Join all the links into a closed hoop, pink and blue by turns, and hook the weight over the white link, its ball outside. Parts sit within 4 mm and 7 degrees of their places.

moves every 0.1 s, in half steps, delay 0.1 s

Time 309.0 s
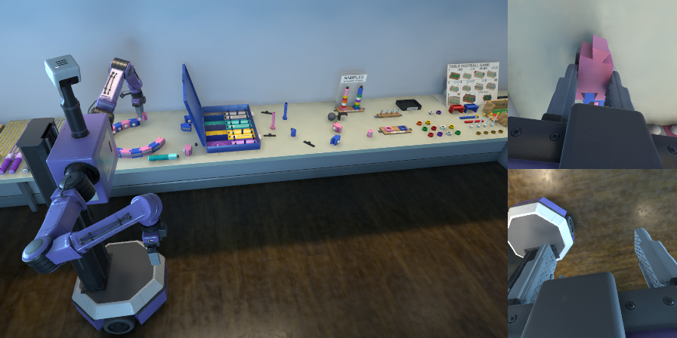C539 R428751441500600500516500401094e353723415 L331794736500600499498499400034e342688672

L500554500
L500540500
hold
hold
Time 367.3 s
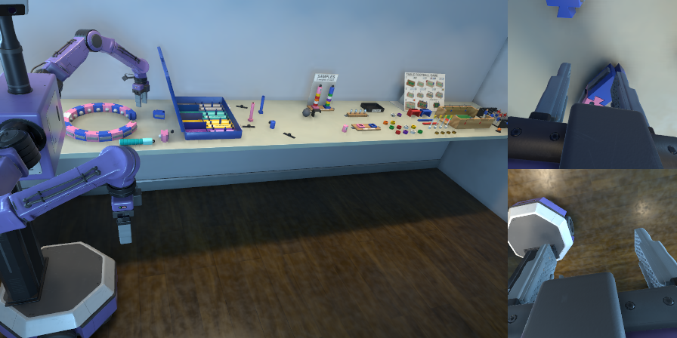C534 R438675416500600500532500405094e368646378 L373714693499600500487500401049e337617629

hold
L514498504500484500500
hold
hold
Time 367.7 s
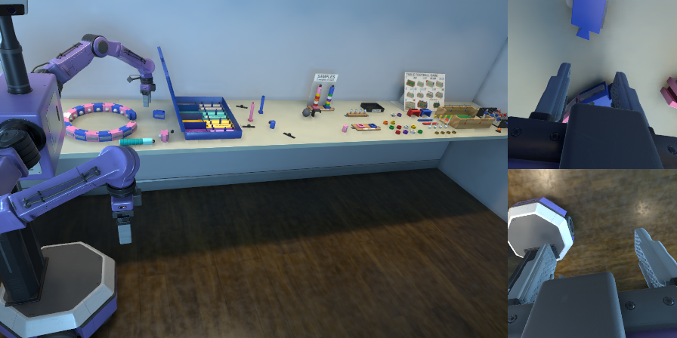C534 R438674415500600500532500405094e368646378 L377713694499600500504500400049e341620629

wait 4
L498500502
hold
hold
hold
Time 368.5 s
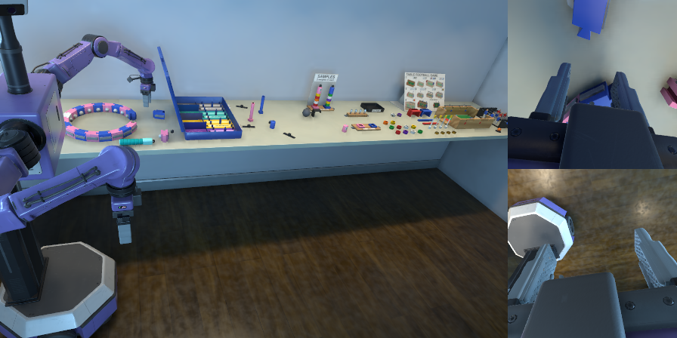C534 R438674416500600500532500405094e368646378 L377713694500600500504500400049e341620629

L523502507501500490500
L547504514500500480500
L568506520501500472500
L576512521502500470500
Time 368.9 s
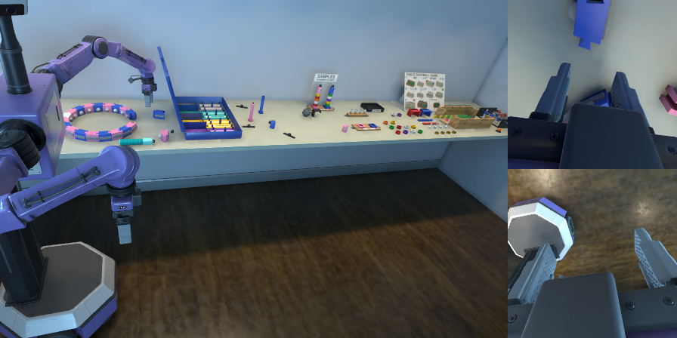C534 R438674415500600500532500405094e368646378 L383714696508600500504500400049e341623630

L566528518501500476500
L551546512500500482500
L534558506
L520562504
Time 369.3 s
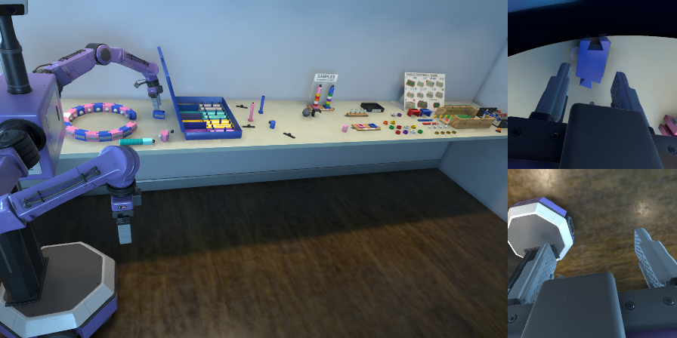C534 R438674415500600500532500405094e368646378 L392720698519598500504500400049e343632632

L512544501
hold
hold
L500502500
